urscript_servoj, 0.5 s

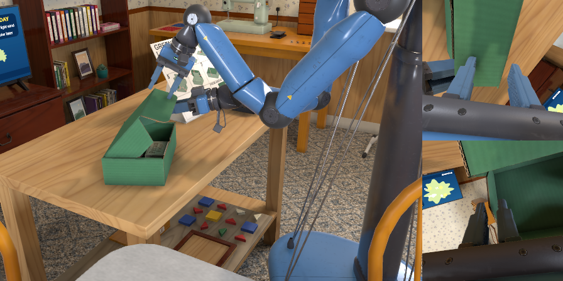R joints -36 -1 109 -54 -51 56, 574 -27 892, 97 -7 -23, 9 99 6, 18. L joints -26 30 109 -12 -112 -73, 591 16 966, 48 -2 -88, 88 -2 48, 48. Torso joints 576. Base. Camera 407 1171 1343, 3 -91 -42, -100 -3 -1
servoj([-0.6340, -0.0119, 1.9102, -0.9445, -0.8953, 0.9688]) # right
rq_move(207) # right
servoj([-0.4498, 0.5273, 1.9056, -0.2055, -1.9617, -1.2735]) # left
rq_move(124) # left
set_torso([0.576])
set_base([0.000, 0.000, 0.0000])

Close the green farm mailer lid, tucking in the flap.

servoj([-0.3456, -0.0051, 1.9892, -0.3186, -0.8121, 0.1406]) # right
rq_move(231) # right
servoj([-0.4473, 0.5243, 1.9039, -0.2064, -1.9516, -1.2719]) # left
